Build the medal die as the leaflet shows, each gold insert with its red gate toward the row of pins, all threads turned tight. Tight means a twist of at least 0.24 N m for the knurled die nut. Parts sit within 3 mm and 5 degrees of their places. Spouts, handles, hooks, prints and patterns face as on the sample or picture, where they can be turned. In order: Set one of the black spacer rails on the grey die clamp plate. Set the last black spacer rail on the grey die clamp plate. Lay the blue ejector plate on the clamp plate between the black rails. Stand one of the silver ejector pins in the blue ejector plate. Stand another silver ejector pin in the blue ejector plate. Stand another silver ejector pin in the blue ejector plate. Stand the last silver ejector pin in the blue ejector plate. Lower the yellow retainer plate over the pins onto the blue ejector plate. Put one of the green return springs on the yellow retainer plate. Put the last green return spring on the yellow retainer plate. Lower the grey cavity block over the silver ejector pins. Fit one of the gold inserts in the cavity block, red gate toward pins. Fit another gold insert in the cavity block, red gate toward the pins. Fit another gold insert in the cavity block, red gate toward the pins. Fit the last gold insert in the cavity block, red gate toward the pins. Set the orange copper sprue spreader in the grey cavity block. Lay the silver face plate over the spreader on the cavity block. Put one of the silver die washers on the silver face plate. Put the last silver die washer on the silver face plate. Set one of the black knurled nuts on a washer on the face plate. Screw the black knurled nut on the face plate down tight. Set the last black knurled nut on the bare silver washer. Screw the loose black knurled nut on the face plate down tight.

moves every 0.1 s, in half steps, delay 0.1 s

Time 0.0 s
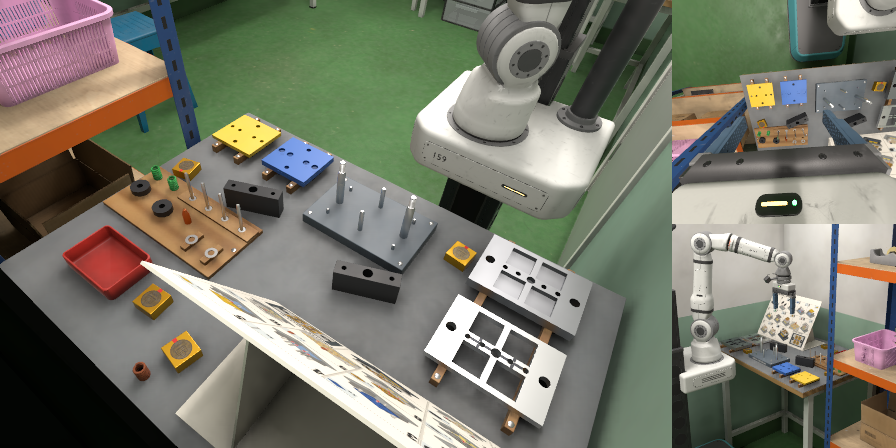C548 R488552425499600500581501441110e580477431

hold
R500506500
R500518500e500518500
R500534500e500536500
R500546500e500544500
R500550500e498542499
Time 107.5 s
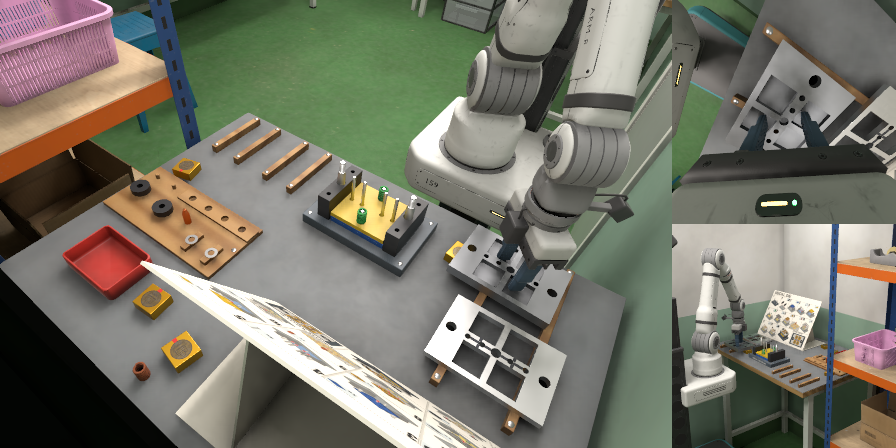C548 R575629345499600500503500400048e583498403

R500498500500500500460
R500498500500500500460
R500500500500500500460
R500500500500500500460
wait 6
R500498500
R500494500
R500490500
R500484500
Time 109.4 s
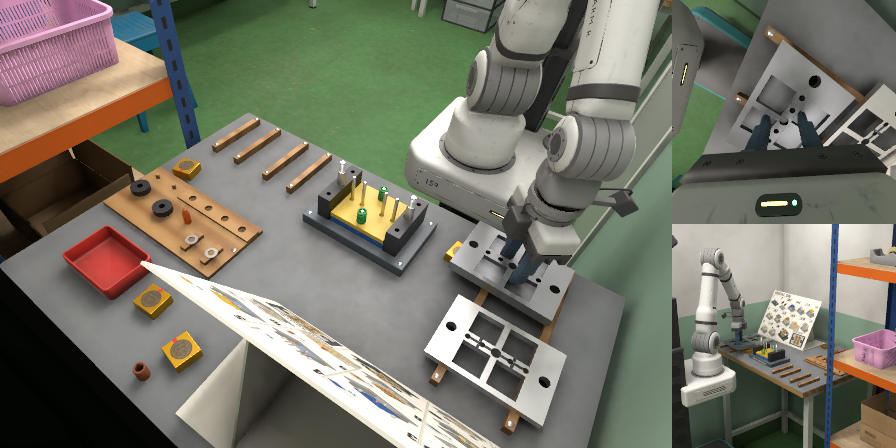C548 R575626345499600501503501400038e583498406

R498474501
R498480501
R496478501
R495476503500498500500
R495476505
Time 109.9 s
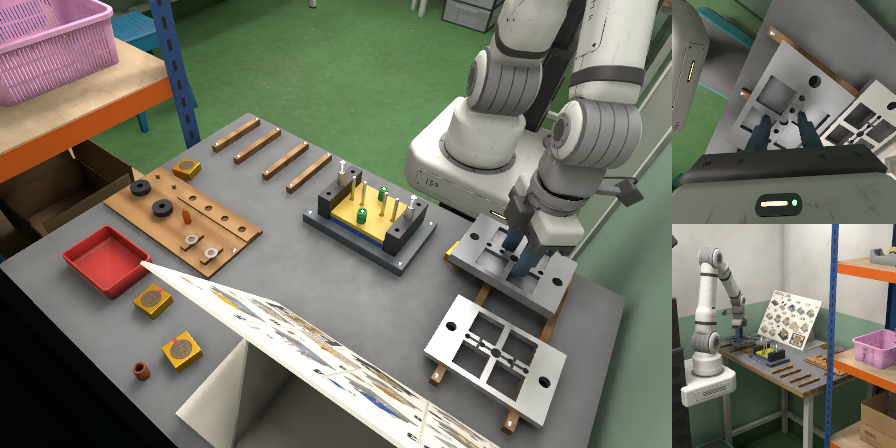C548 R574622345499600500503501400038e583497410

R495476505
R495476505
R495476505
R493478504
R493478504498498499500
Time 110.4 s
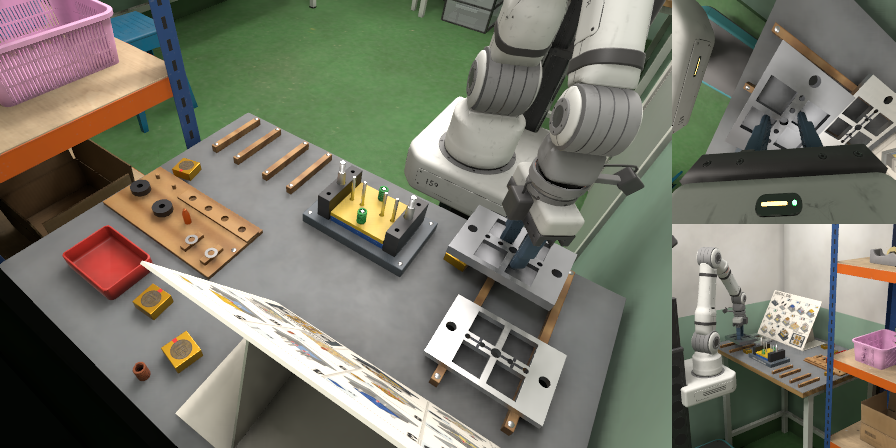C548 R573618346499600501504501400038e583496413

R493476504
R495476505
R495476503
R495476505
R493476504
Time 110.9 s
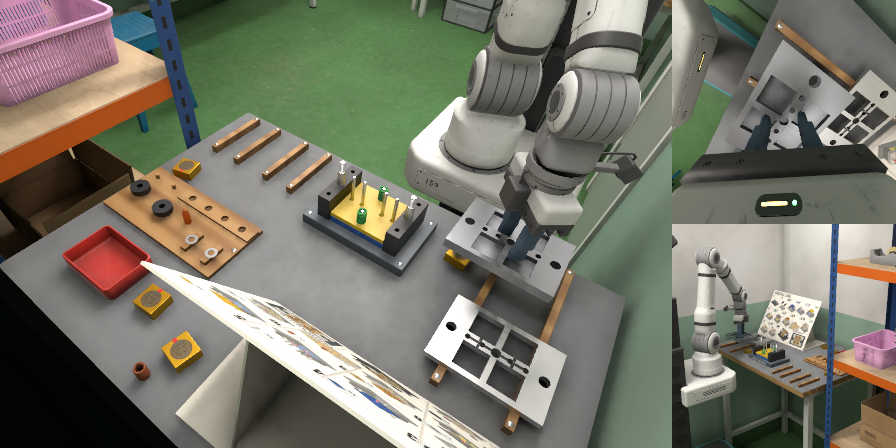C548 R571615347499600500505500400038e583495417

R493476504
R493478504
R495476505
R495476505
R493476504498498499500
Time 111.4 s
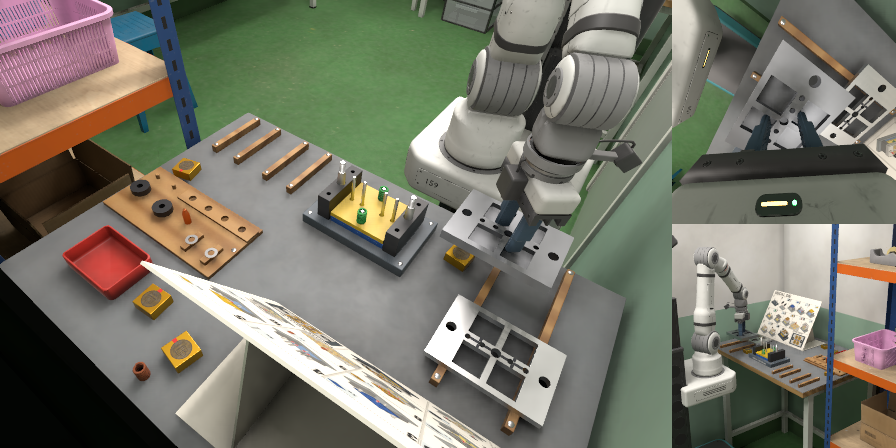C548 R569611348499600500505500400038e584495420

R493476504
R495476505
R495476503
R493476504
R493476504
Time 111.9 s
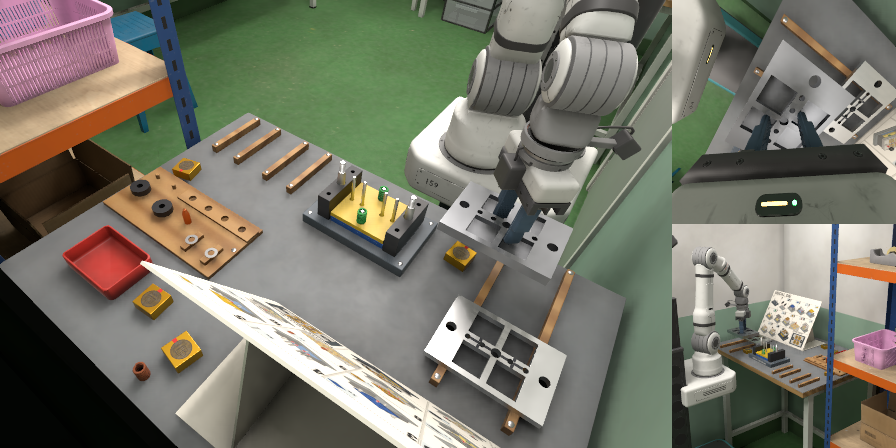C548 R567607349499600499506499400038e584494423

R495478505
R495478505500498500500
R495478505
R495478503
R497480503
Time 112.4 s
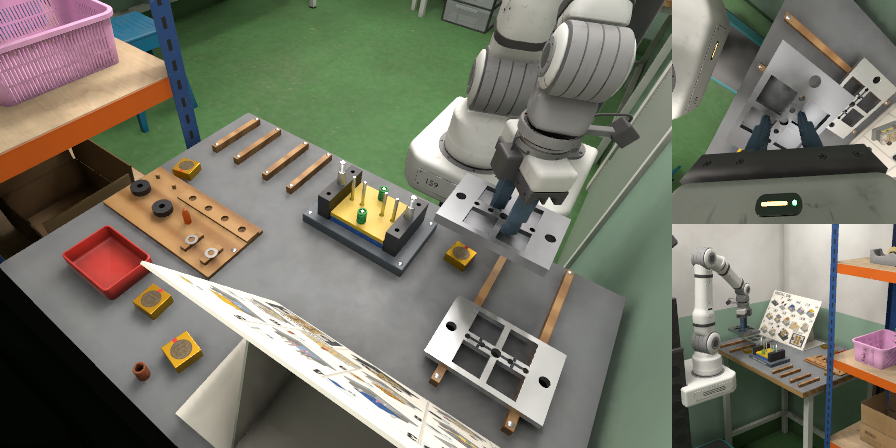C548 R565604350500600500506500400038e584494426

R497484503
R498486501
R500488500
hold
hold
hold
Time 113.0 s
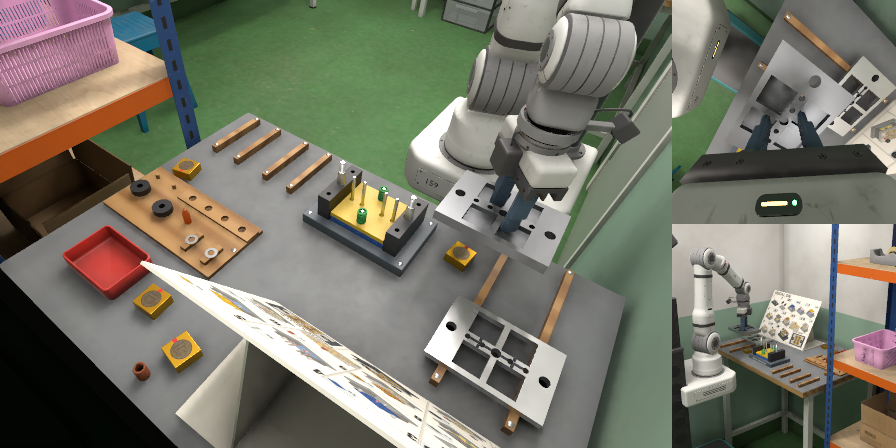C548 R565603350500600500506500400038e585494427

hold
R497488503
R495488505
R492490506
R490490506
R488488507
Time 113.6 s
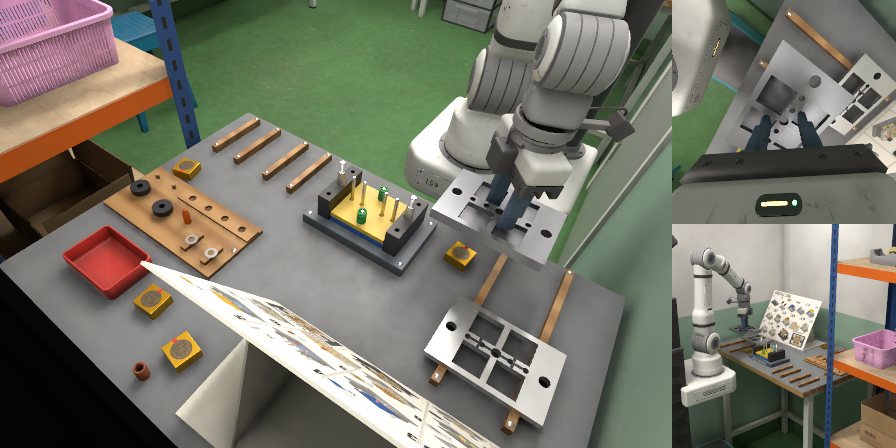C548 R563603351500600500506500400038e585494427

R485488509
R484490512
R482490512
R482488512
R480488511
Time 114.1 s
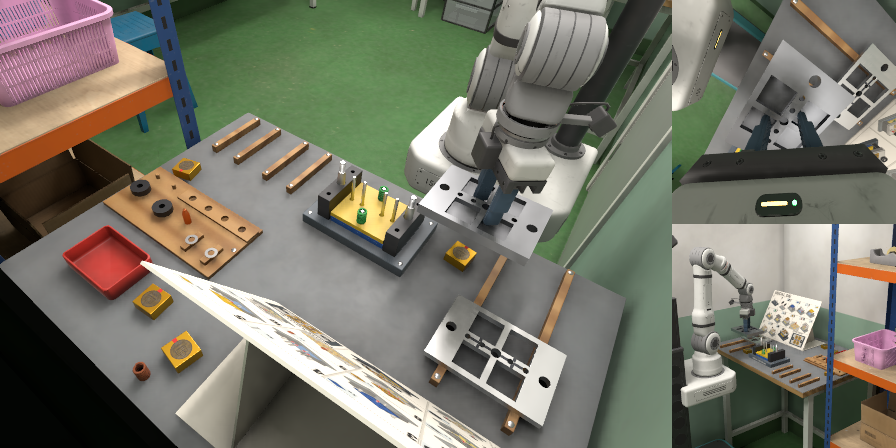C548 R559603353500600499506500400038e585494428

R482490512
R483490510
R483488510
R480488511
R480488511
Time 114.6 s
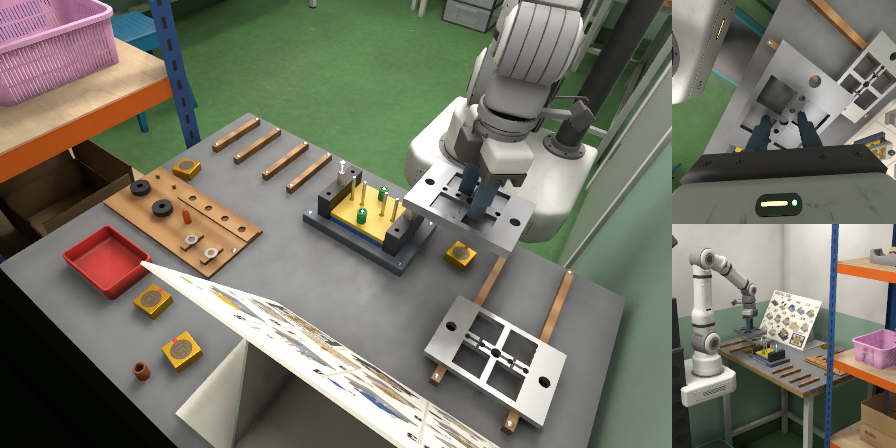C548 R554603356500600500506500400038e585494429

R481490509
R483490510
R482490512
R482488512
R480488511
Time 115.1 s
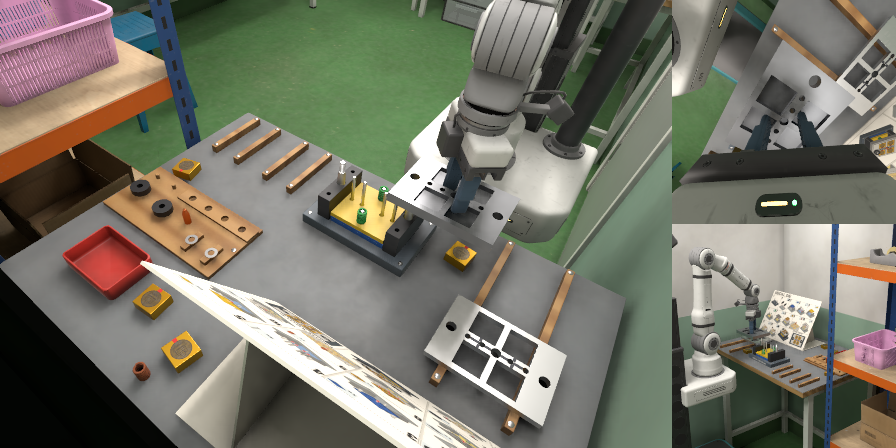C548 R549603359499600500506500400038e585494429

R480488511
R483488510
R483490510
R482490512
R480490511
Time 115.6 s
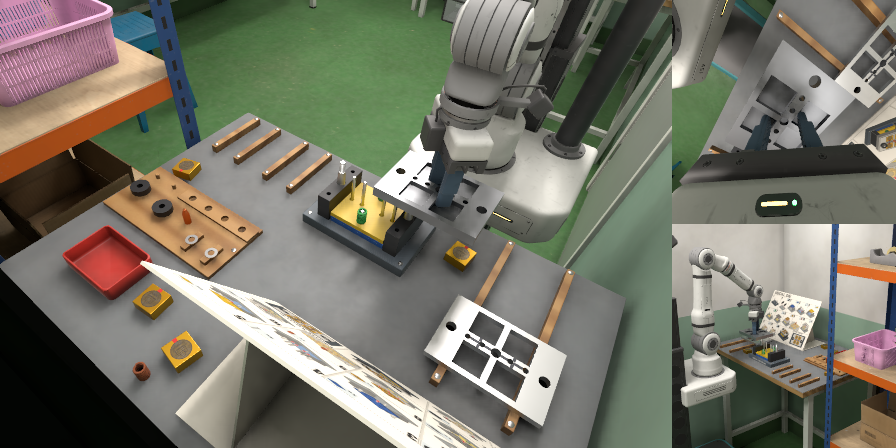C548 R543603362499600500506500400038e585494429

R481488509
R481488509
R482488512
R482490512
R482490512
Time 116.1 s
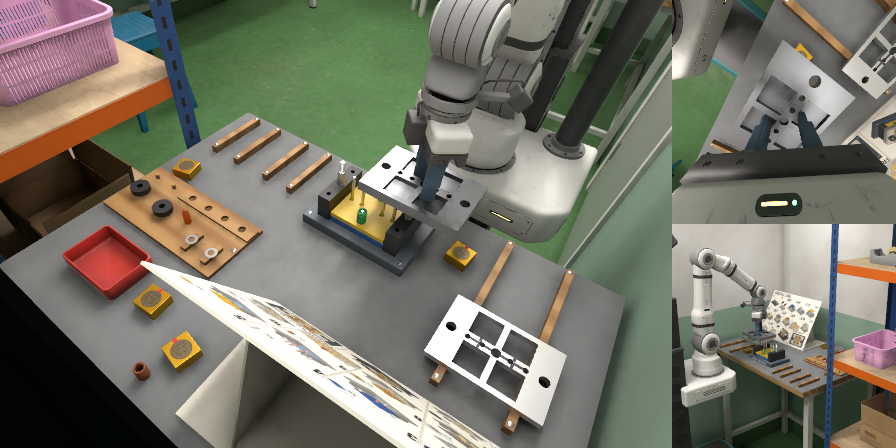C548 R538603365499600500506500400038e584494429

R483490510
R482488512
R482488512
R480488511
R481490509
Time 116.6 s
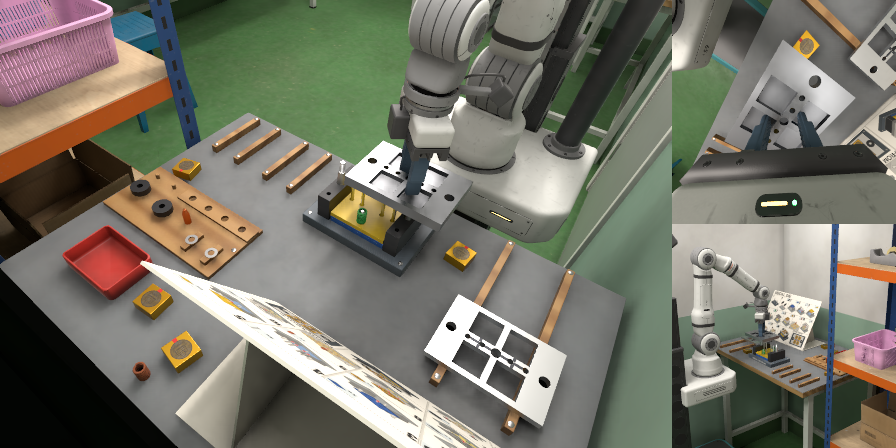C548 R533603368499600500506500400038e583494429

R483490510
R482490512
R482488512
R483488510
R483490510
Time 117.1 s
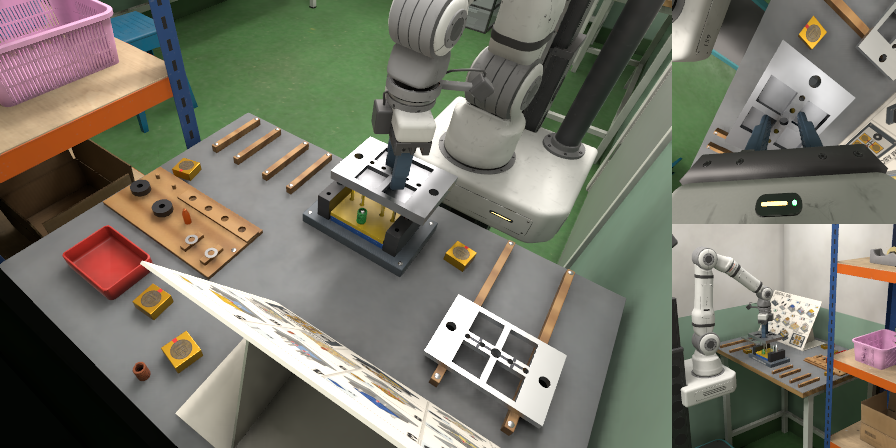C548 R528603370499600500506500400038e582494428

R483490510
R485488509
R488488507
R490488508
R490488506
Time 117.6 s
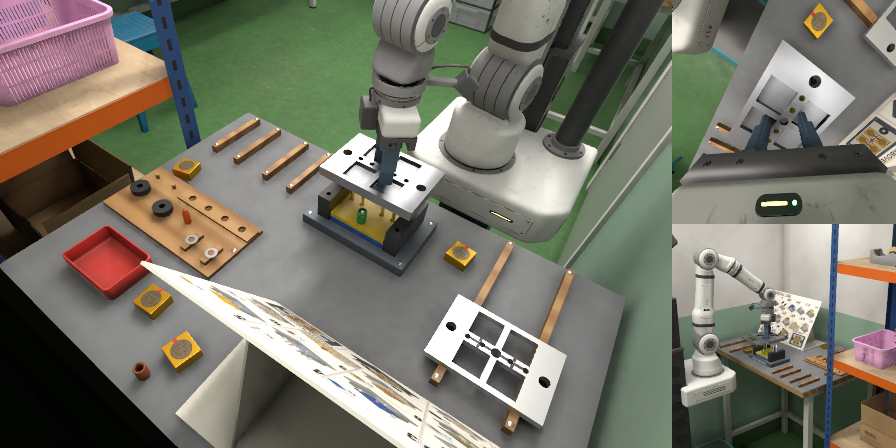C548 R523604373499600500506500400038e581494427

R495488505
hold
R499490502
hold
hold
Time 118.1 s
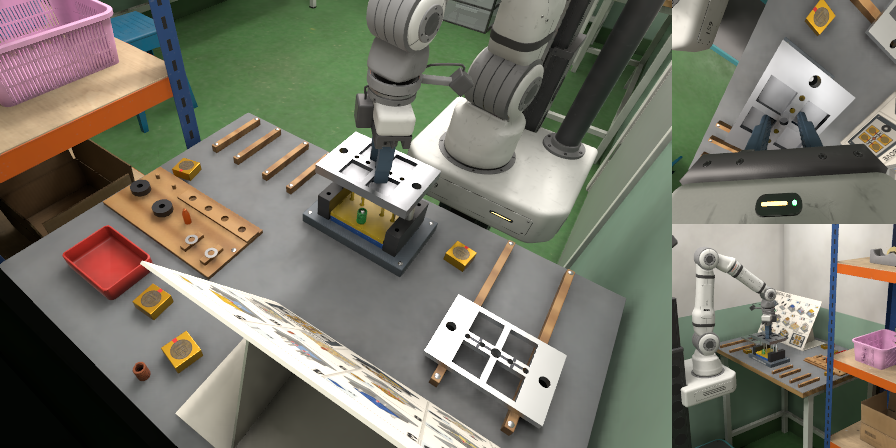C548 R522604373499600500506500400038e581494427

hold
R502492501
R501498502
R501500502
R500500500
R500500500
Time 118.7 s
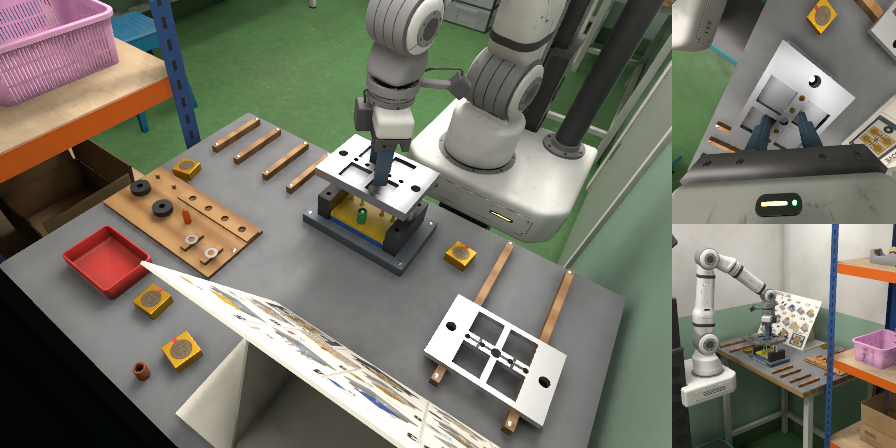C548 R522605374499600500506500400038e580494426

R502500501
R501498502
R500498500
R500500500
R502500501
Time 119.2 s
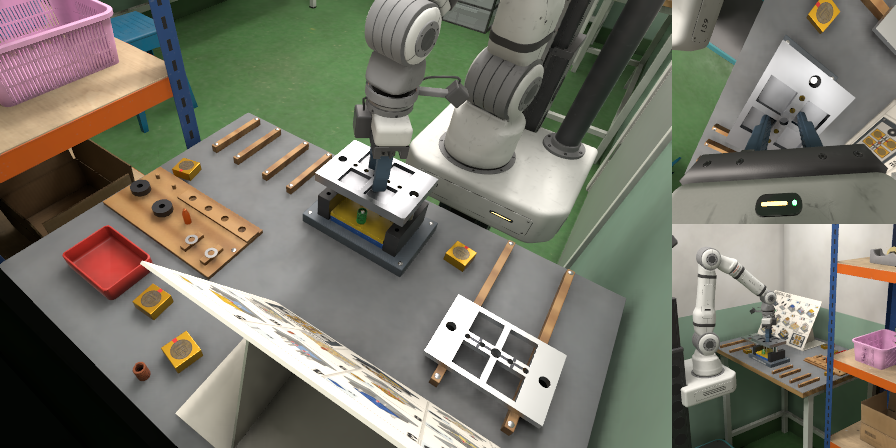C548 R522608373499600500506500400038e578495425

R501500502
R501500502
R500500500
R500498500
R500498500
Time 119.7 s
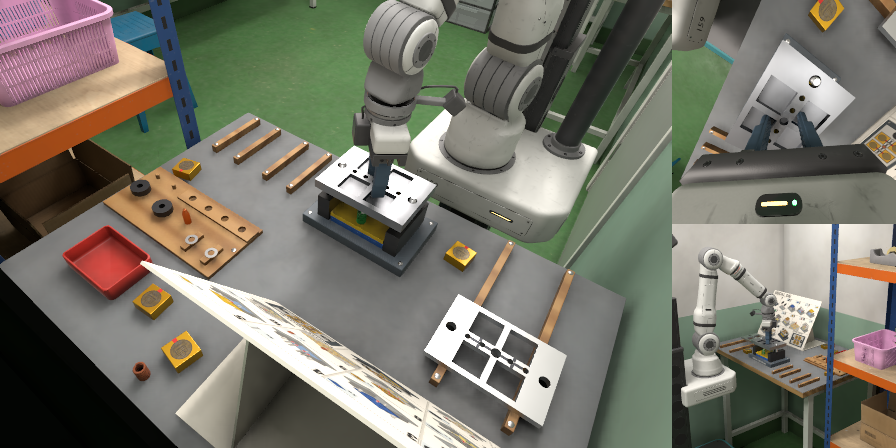C548 R522611374499600500506500400038e577495423

R501500502500500500500
R501500502
R502500501
R500500500
R500500500
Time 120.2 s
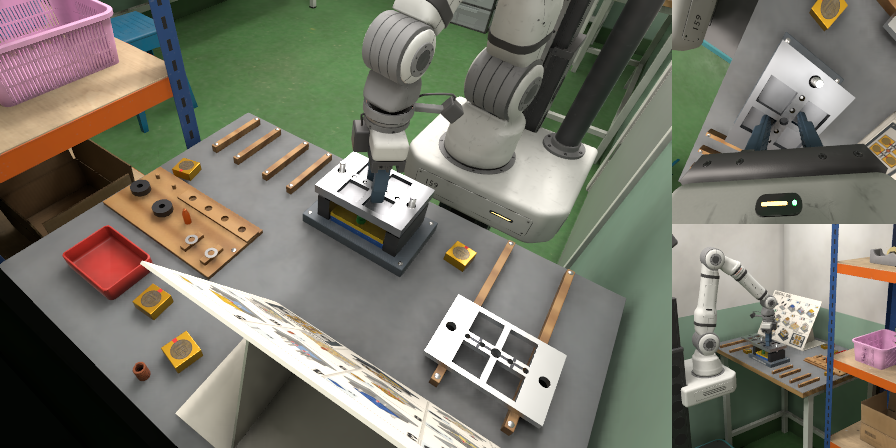C548 R522614374499600500506500400038e575495422

R501500502
R501498502
R500494500
R500492500
hold
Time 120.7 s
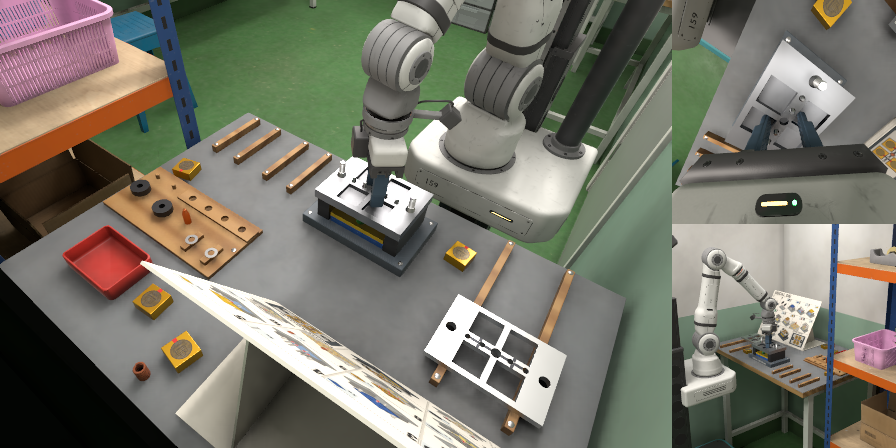C548 R522617374500600500506500400038e574495421

hold
R500488500
hold
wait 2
R501500502500500500510
R501500502500500500509
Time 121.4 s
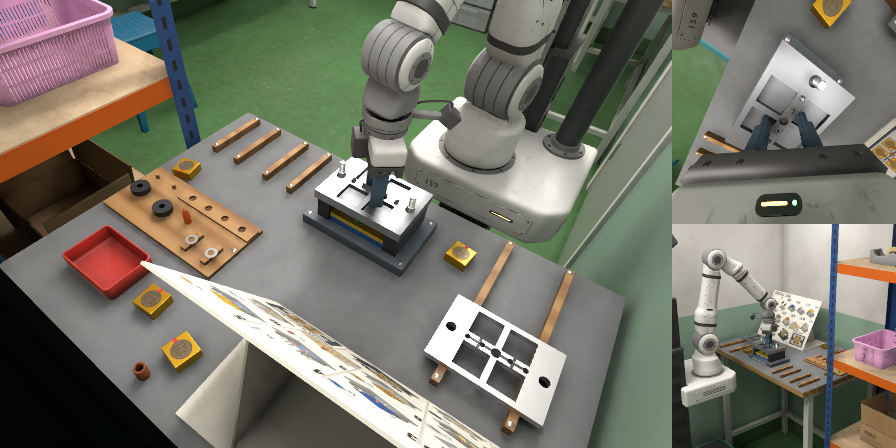C548 R522616373500600500507500400038e574495421

hold
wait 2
R500500500
hold
hold
R500484500
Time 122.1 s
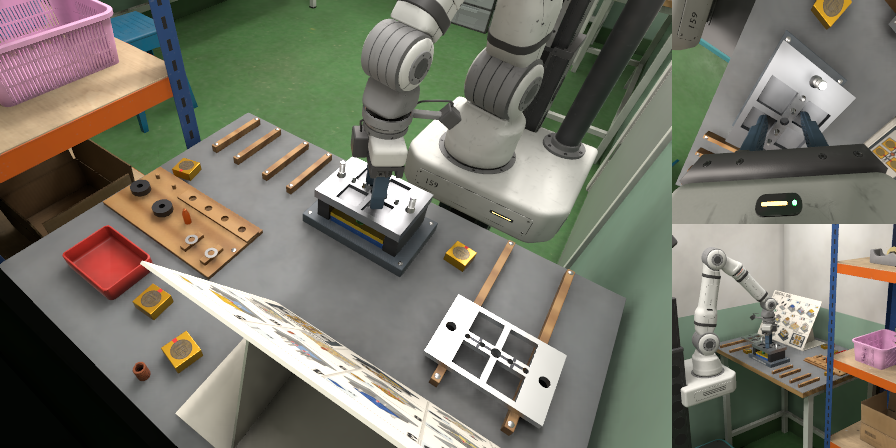C548 R522616374499600500506500400047e574495421

R498470499500496500505
R493462496500484500500
R482464489500472500500
R466478479500460500500
R450492470500452500500
